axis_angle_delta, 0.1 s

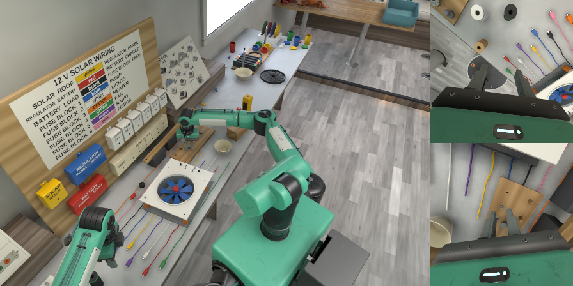R 727 -273 72, 0 0 -100, 70 72 0, 21. L 408 334 254, 0 1 -100, 76 -65 -1, 56. Base. Camera -97 416 1160, 48 -52 -70, -73 -68 1

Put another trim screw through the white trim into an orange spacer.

right position: 0.1 0.1 -2.8; rotation: -0.29 0.92 0.25 0.1
left position: 0.1 0.0 0.0
base: 0.0 0.0 0.0
